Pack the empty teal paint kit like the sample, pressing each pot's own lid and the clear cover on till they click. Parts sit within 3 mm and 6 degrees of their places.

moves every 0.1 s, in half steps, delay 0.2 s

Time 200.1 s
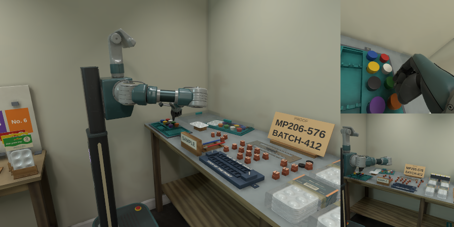C515 R502610622494596528507472596000t521543582i517549623m506544574r490540566l478539560e531550510

R496510500
R495516502
R497520501t500500499
R497524501
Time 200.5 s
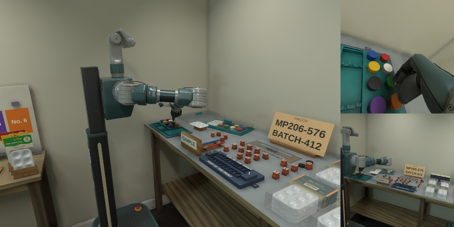C515 R502611622494596528508472596000t521544581i517549623m506544574r490540566l478539560e531551510

R498530499i500499501
R498532499e498514504
Re498512504
R496534498496502500500i499505502
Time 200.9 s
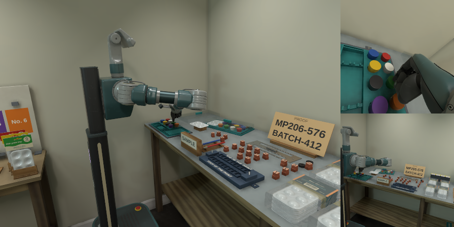C515 R502612622494595530507470595000t521544580i517547623m506544574r490540566l478539560e531553510

Ri499504502
R497534496i499504501
Ri500502501
R498520499i500501500
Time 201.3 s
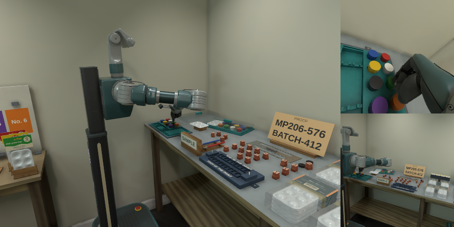C515 R502612622494595531508470595000t521544580i517546624m506544574r490540566l478539560e531553510

R498496499i500502501
R492484512i500500499
R480478537i500500499e502484538
R470486550i500500501e499494553
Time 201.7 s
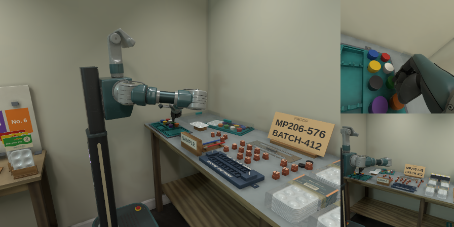C515 R502612622494596529508472596000t521544580i517548624m506544574r490540566l478539560e531551511

R472496549i499502502
R481506535
R490512517i500499500
R496520505
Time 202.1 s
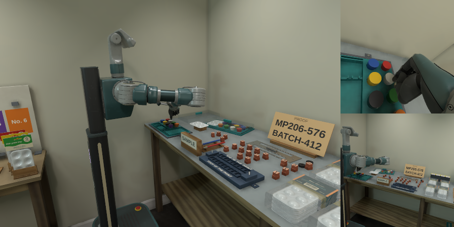C515 R497610632494596528508472596000t521544580i517549625m506544574r490540566l478539560e530552521

R497526501
R497528501
R498536499
R498538499
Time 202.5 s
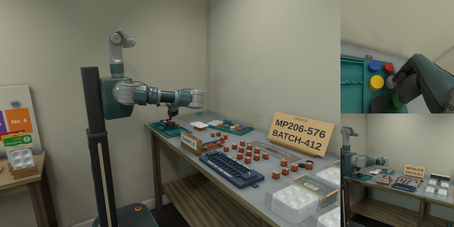C515 R496612633494595529508471595000t521544580i517547624m506544574r490540566l478539560e530555521

Ri500501500
R498524499
R497498496
R492484512i500502501
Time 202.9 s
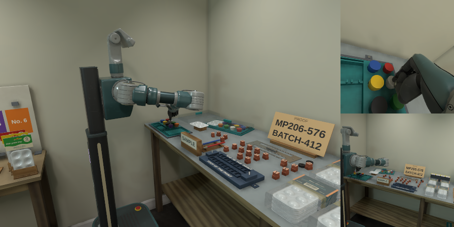C515 R497612633494595531508470595000t521544580i517547624m506544574r490540566l478539560e530556521

R480478537i499503501e497480539
R471484551i500499500e492490554
R472496549e489500550
R482506533e491510533
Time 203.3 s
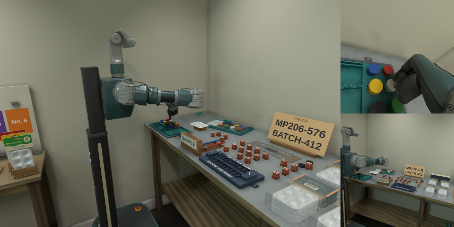C515 R494610638494596528508472596000t521544580i517550625m506544574r490540566l478539560e529553528

R490512517e494512517
R496518505e497512507
R497524501e497516501
R497528501
